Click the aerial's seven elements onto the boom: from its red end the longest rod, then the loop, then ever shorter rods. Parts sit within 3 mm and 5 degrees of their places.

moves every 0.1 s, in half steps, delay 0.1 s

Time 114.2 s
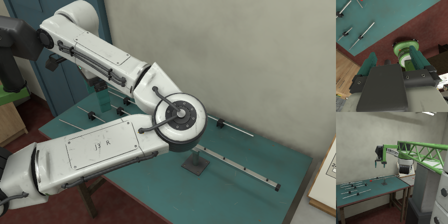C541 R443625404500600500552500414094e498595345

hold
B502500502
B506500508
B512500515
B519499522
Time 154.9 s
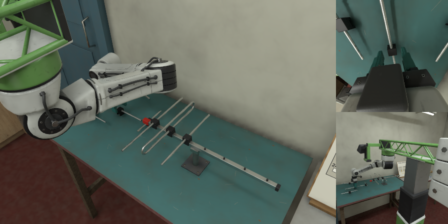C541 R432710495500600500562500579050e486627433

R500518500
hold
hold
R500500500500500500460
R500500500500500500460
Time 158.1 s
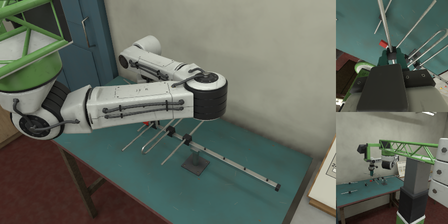C541 R478671452500600501600500509025e514604377

R575484428500536500500
R572492429500536500500
R572498429500538500500e484492408
R574508430498538499500e482496414
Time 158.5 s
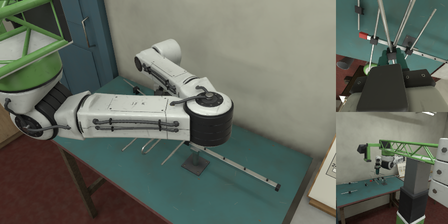C541 R494668436500600500598500481025e513602355

R574516430498538499500e480506419
R574526430500538500500e477514427
R572530431500536500500e476514435
R566530435500534500500
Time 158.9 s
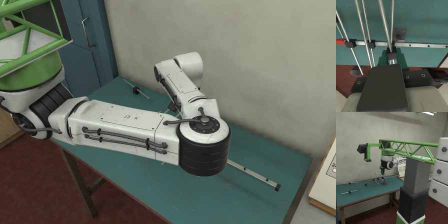C541 R510672421499600500589500455025e509603338

R555530446501528498500
R540532464499520497500
R523532479498512499500
R510520491
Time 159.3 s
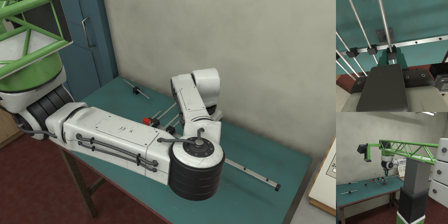C541 R520679411500600500579500439025e504607328

hold
hold
hold
R500506500
R499514502
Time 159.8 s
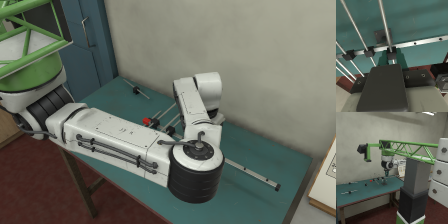C541 R521681411500600500579500438025e504608327

R499520502
R500522500
R498520499
R500516500e500502500
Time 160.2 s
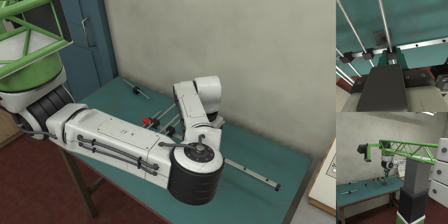C541 R521685411500600500579500438025e504611328

R500514500
R500514500
hold
hold
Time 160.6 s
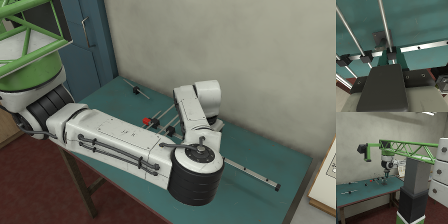C541 R521688411500600500579500438025e504612328

hold
R500512500
R500520500
R500520500
R500516500
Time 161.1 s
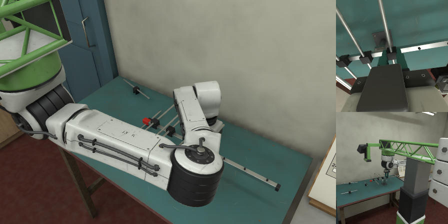C541 R521689411500600500579500438026e504613328

R498504499
R498492499
R498488499
hold
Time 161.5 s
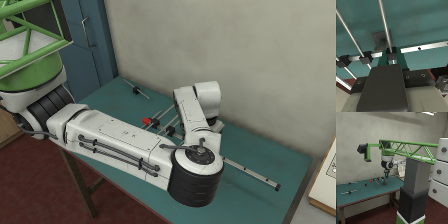C541 R521689411500600500579500438025e504613328

hold
R500488500500500500525
hold
hold
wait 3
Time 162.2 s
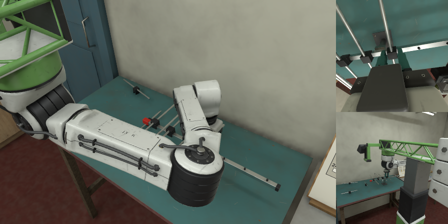C541 R521687411500600500579500438037e504612328

hold
hold
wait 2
R497474503
R491448512500496500500
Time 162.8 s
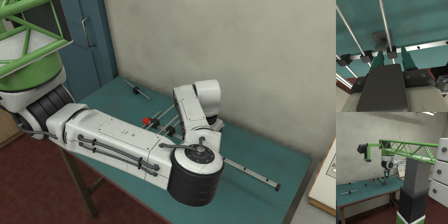C541 R521687411500600500579500438050e504612328

R477440538500488500500
R461448567500480500500e525468551
R451456582500474500500e531472574
R447464587500472500500e529480580
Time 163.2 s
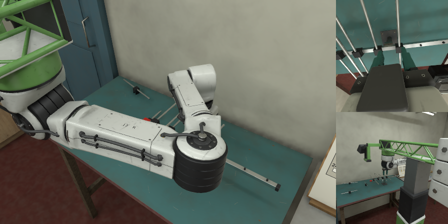C541 R516677419500600500583500445050e507606334

R446476590499472502500e527488590
R445484592499472502500e525492596
R445494592500472500500e520500598
R445496592502472501500e513502599
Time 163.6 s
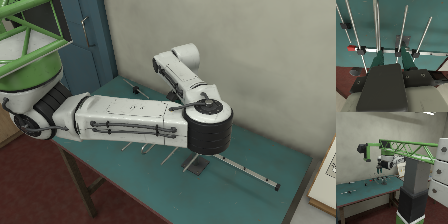C541 R505671438500600499593500463050e513603353

R445502592502470501500
R445506592500470500500
R446516590500472500500
R448526589502472501500
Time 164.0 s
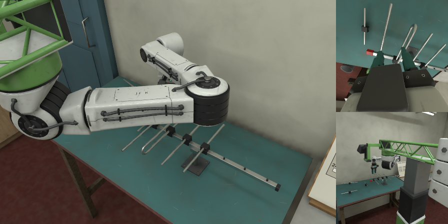C541 R493671457500600499599500484050e515604375

R449534587502472501500e481518598
R449536587501474498500
R447536587501474498500
R447536587502472501500
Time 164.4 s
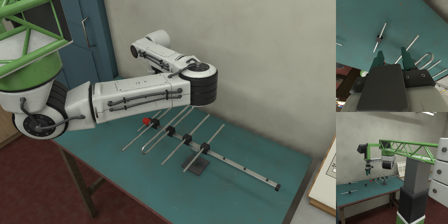C541 R482678477500600499600500504050e511608396

R449534587502472501500e459520589
R448536585500472500500e453516589
R448536585501472498500e445522586
R449536587503474499500e439524586
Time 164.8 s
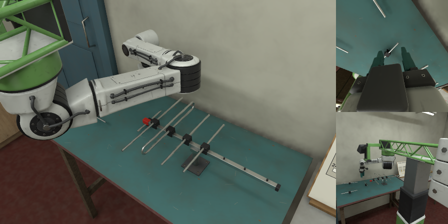C541 R471686495500600499597500525050e502613416

R449534587502474501500e434520582
R449534587502472501500e426522581
R449534587502472501500e418520578
R450536586503474499500e411518575
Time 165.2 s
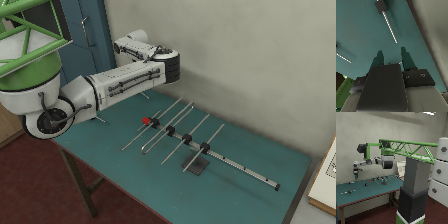C541 R460694514500600499590501544050e488618434

R453534578503476499500
R461528568503480499500
R472526551500486500500
R483524534500490500500
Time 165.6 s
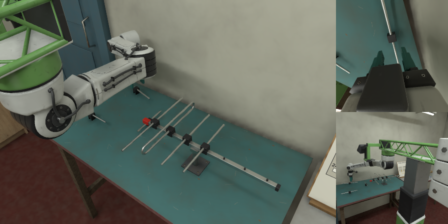C541 R451701531500600500581500559050e468622449

R493514517
R499504504503498499500
R500500500
hold
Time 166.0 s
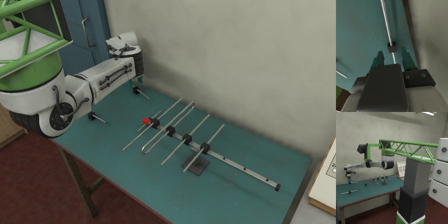C541 R448704535500600500578500563050e460624453

R500502500
R500520500
R500538500
R500542500
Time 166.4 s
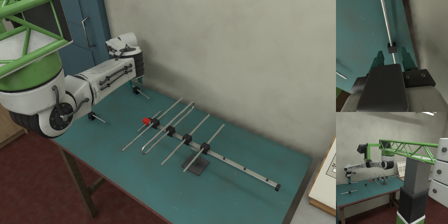C541 R448706535500600500578500563050e459625453

R502532501
R500518500
hold
hold
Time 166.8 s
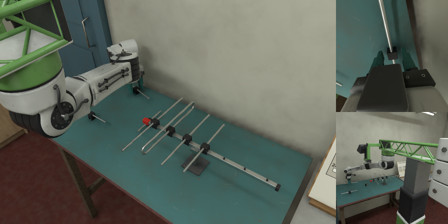C541 R448713535500600500578500563050e455630453

R500500500500500500460
R500500500500500500460
R500498500500500500460
R501498498
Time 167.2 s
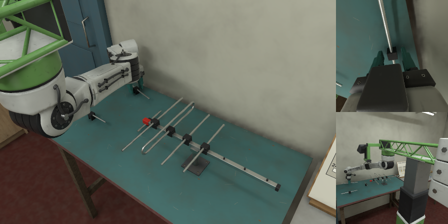C541 R448713535500600500578500563050e455630453

hold
R500500500500500500460
R500500500500500500467
hold
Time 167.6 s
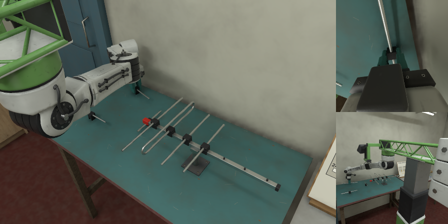C541 R448713535500600500578500563026e456630453

hold
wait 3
R501472496e523476496
R507444488500504500500
R525430463500512500500
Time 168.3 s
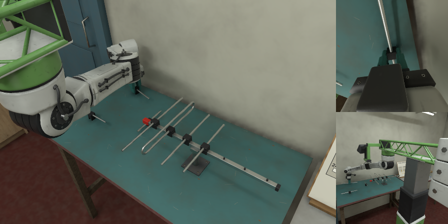C541 R448712535500600500578500563025e457628453

R542438435499518502500
R556446417499522502500
R556452412499524502500e604468425
R556454412498526499500
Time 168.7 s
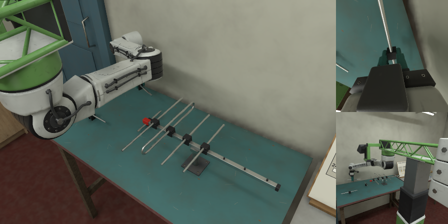C541 R456698523500600501585500553025e479621442

R558454411498526499500
R558454411497526501500
R558454411499526502500e566474412
R558454411499526502500e558472411
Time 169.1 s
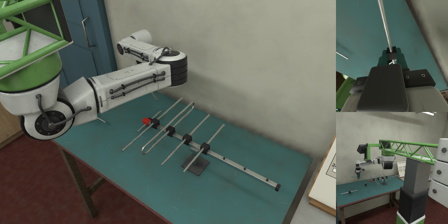C541 R468689504500600500593500537025e497615424

R558456411500524500500e552468411
R558458411498526499500
R559460409497526501500
R561458410499526502500
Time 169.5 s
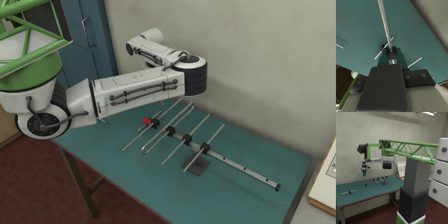C541 R480680485500600501598499519025e508609404

R558460411500526500500e528470401
R559464409498526499500
R560468407497526501500
R562476406499526502500
